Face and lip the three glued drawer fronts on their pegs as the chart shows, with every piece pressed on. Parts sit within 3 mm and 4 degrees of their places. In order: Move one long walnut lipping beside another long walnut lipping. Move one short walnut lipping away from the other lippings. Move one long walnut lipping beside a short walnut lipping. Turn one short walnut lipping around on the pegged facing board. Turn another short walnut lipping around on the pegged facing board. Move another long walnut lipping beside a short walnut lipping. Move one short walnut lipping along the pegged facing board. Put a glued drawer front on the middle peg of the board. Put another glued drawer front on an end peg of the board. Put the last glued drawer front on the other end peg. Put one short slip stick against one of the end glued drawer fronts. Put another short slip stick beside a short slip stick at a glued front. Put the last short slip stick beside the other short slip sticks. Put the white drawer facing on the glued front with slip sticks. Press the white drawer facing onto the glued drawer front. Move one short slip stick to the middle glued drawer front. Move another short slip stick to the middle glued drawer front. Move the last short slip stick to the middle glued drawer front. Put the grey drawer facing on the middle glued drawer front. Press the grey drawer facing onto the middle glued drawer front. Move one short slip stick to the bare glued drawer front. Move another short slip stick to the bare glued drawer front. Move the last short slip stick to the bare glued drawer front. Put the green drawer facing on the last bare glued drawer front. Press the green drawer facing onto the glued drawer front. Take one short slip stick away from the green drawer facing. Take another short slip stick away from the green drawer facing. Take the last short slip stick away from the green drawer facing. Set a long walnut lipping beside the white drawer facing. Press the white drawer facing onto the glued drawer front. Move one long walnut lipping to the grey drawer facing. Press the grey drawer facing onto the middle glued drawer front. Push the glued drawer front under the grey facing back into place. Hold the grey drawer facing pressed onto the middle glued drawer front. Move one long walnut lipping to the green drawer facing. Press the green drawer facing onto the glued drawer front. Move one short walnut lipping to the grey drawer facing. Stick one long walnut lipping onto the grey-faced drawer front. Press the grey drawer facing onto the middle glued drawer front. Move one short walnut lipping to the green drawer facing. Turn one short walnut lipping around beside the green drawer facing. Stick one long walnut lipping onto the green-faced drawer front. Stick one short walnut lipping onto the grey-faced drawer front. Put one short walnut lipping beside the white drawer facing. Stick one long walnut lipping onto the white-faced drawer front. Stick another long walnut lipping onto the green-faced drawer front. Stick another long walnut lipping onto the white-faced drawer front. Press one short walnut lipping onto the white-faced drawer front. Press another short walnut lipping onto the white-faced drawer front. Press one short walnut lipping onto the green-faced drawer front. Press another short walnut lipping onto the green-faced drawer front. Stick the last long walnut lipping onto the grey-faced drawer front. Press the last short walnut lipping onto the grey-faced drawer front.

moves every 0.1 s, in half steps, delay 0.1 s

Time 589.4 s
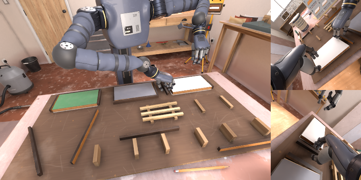C539 R536611387514599502598486514026t515526624i524568625m505566624r490540559l478540553e436542354 L581583415499600499501501600031t515476624i524430625m506430625r490460566l479461560e614521512

R498502501501500497500m501506501
R491500500500500496500m501506502
R488498499501500493500r500500502
R493494499503500488500m500501500
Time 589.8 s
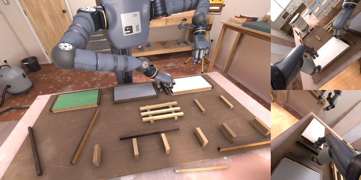C539 R535611387516599502598484514032t515524624i524569625m507572626r490541564l478539559e432543354 L581583415499600499501501600031t515476624i524430625m506430625r490460566l479461560e614521512

R496494502503498483500m500498500r500499501
R498498505502500486500m499497499r500499501
R501502511503500488500
R502504513503500488500m500499500
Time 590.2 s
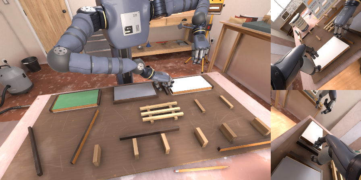C539 R535609388525597503596474514031t515524624i524569625m507571625r490541565l478539559e428547355 L581583415499600499501501600031t515476624i524430625m506430625r490460566l479461560e614521512

R501504511501500488500
R501504511501500488500
R501504511502500486500
R501506511502500486500
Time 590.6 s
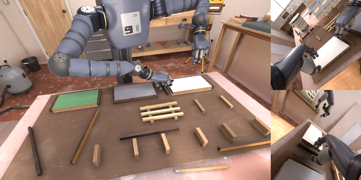C539 R535609391535594505593465514031t515524624i524569625m507570625r490540566l478539559e422555359 L581583415499600499501501600031t515476624i524430625m506430625r490460566l479461560e614521512

R503504512501500488500
R507504510501500493500
R512504507500500496500
R519504502
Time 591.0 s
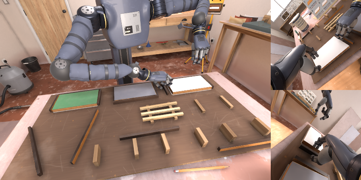C539 R536610393542591506590458513031t515524624i524569625m507570625r490540566l478539559e421560361 L581583415499600499501501600031t515476624i524430625m506430625r490460566l479461560e614521512

R521504503
R521502503
R516502501
R509502500
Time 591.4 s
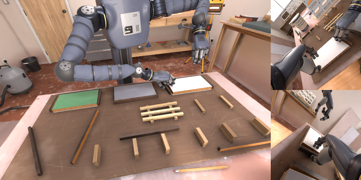C539 R541610393542590506589457513031t515524624i524569625m507570625r490540566l478539559e425561361 L581583415499600499501501600031t515476624i524430625m506430625r490460566l479461560e614521512

hold
hold
Rt500499501
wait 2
R504504498t501499500
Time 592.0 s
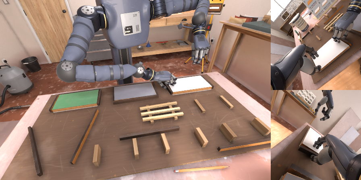C539 R542610393542590506589457513031t515524625i524569625m507570625r490540566l478539559e426562361 L581583415499600499501501600031t515476624i524430625m506430625r490460566l479461560e614521512

R506504499
hold
hold
hold
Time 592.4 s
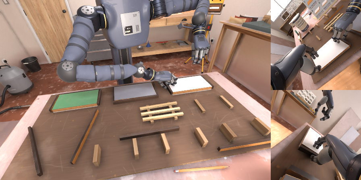C539 R543610393542590506589457513031t515524624i524569625m507570625r490540566l478539559e427562361 L581583415499600499501501600031t515476624i524430625m506430625r490460566l479461560e614521512

hold
R496492500t500499500 L521494501500494500500
R493480499 L545488505500490500500
R496474500499500507500 L567484510500486500500
R500476500499500516500e529440473 L584482512500482500500
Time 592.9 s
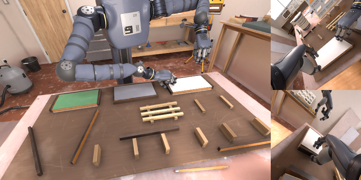C539 R542608393542590506589457513032t515523624i524569625m507570625r490540566l478539559e426560361 L586582416499600499498501600031t515476624i524430625m506430625r490460566l479461560e613522515

R503486501498500523500t500501500e544434472 L591486513500480500500
R504496500495500527500 L588494513502480499500
R502500499495502527500 L573498509499484498500
R498498492497504526500 L552500506499488498500
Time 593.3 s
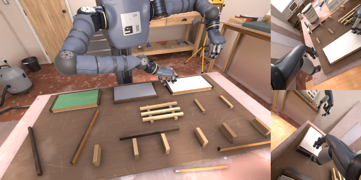C539 R542604393525597503596474514031t515524624i524569625m507570625r490540566l478539559e436546355 L607578419499600500482500598031t515476624i524430625m506430625r490460566l479461560e610526523

R490496474498516519500 L527500505
R480492454499528512500
R473490444501534506500 L500502500
R473488440500536504500
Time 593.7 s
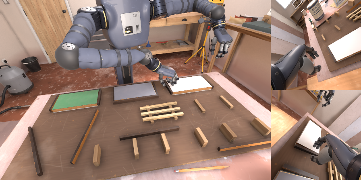C539 R539603388514599500599486502031t515524624i524569625m507570625r490540566l478539559e436543354 L612578420499600499478501598031t515476624i524430625m506430625r490460566l479461560e610526524

R474490442501536506500e475486499
R476490441501536506500
R475492439500536504500
R473496440500536504500
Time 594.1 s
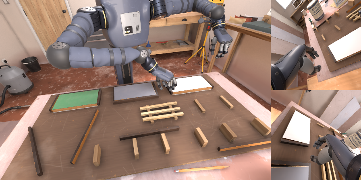C539 R533600374509600498596490475031t515524624i524569625m507570625r490540566l478539559e430541354 L612578420500600499478501598031t515476624i524430625m506430625r490460566l479461560e610526524

R473498440503536505500
R474498442503536505500
R473498440503536505500
R473500440503536505500
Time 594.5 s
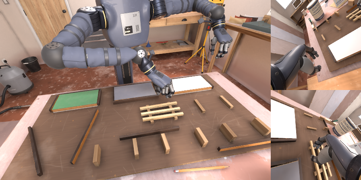C539 R527599361505600497586494450031t515524624i524569625m507570625r490540566l478539559e425541354 L612578420500600499478501598031t515476624i524430625m506430625r490460566l479461560e610526524

R473500440502536504500e493488499
R473500440502536504500
R473502440503536505500
R475504439504536505500
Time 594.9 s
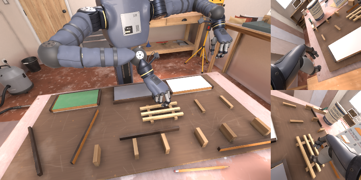C539 R521599348501600499570498428031t515524624i524569625m507570625r490540566l478539559e423540355 L612578420500600499478501598031t515476624i524430625m506430625r490460566l479461560e610526524

R475506439504536503500
R473508440504536503500
R471510441504536503500
R473510440504536503500e504494498
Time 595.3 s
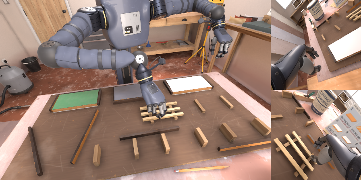C539 R515600335499600502547502412031t515524624i524569625m507570625r490540566l478539559e423540355 L612578420500600499478501598031t515476624i524430625m506430625r490460566l479461560e610526524

R473510440505536502500e510494497
R475512443505534502500e508496498
R482522458503524501500
R488530475501514502500
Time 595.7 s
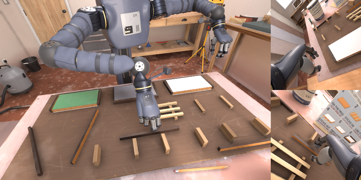C539 R509602320499600507520507402031t515524624i524569625m507570625r490540566l478539559e425541354 L612578420500600499478501598031t515476624i524430625m506430625r490460566l479461560e610526524

R495522489500508500500
R498510496
hold
hold
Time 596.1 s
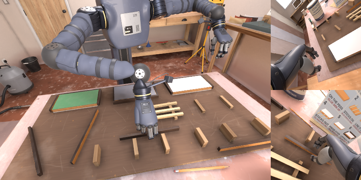C539 R508606318499600507515507401031t515524624i524569625m507570625r490540566l478539559e426542355 L612578420500600499478501598031t515476624i524430625m506430625r490460566l479461560e610526524

hold
hold
R500512500t500504500i500497500m500495500
R500522500t500505500i500496500
R500526500m500495500
